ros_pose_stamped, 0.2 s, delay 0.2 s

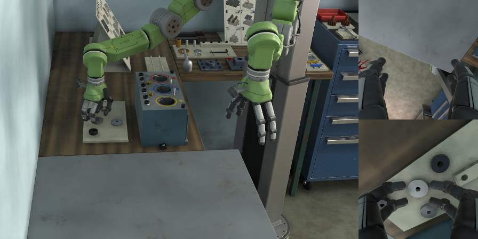R 603 -150 26, -1 0 -100, -83 -55 1, 42, tips 18 -29 131, 18 29 131, -18 29 131, -18 -29 131. L 417 480 291, 0 0 -100, 0 -100 0, 126, tips 18 74 147, 18 -74 147, -18 -74 147, -18 74 147. Base. Camera 1255 1392 1017, -47 -72 -51, -85 52 6
right_pose: {position: {x: 0.6032, y: -0.1497, z: 0.0259}, orientation: {x: 0.881, y: -0.474, z: -0.003, w: 0.004}}
right_gripper: {position: 0.0418}
right_thumb: {thumb_x: 0.0182, thumb_y: -0.0292, thumb_z: 0.1307}
right_index: {index_x: 0.0184, index_y: 0.0286, index_z: 0.1308}
right_middle: {middle_x: -0.0184, middle_y: 0.0287, middle_z: 0.1306}
right_ring: {ring_x: -0.0184, ring_y: -0.0286, ring_z: 0.1305}
left_pose: {position: {x: 0.4172, y: 0.4803, z: 0.2913}, orientation: {x: 1.000, y: 0.000, z: -0.001, w: 0.001}}
left_gripper: {position: 0.1261}
left_thumb: {thumb_x: 0.0184, thumb_y: 0.0740, thumb_z: 0.1466}
left_index: {index_x: 0.0184, index_y: -0.0741, index_z: 0.1465}
left_middle: {middle_x: -0.0184, middle_y: -0.0741, middle_z: 0.1465}
left_ring: {ring_x: -0.0184, ring_y: 0.0741, ring_z: 0.1465}
base: {forward: 0.0000, left: 0.0000, turn_left: 0.000}

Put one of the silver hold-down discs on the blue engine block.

right_pose: {position: {x: 0.6032, y: -0.1493, z: 0.0225}, orientation: {x: 0.881, y: -0.474, z: -0.001, w: 0.001}}
right_gripper: {position: 0.0421}
right_thumb: {thumb_x: 0.0182, thumb_y: -0.0291, thumb_z: 0.1307}
right_index: {index_x: 0.0184, index_y: 0.0294, index_z: 0.1305}
right_middle: {middle_x: -0.0184, middle_y: 0.0285, middle_z: 0.1303}
right_ring: {ring_x: -0.0184, ring_y: -0.0294, ring_z: 0.1303}
left_pose: {position: {x: 0.4172, y: 0.4801, z: 0.2914}, orientation: {x: 1.000, y: 0.000, z: -0.001, w: 0.001}}
base: {forward: 0.0001, left: 0.0000, turn_left: 0.000}
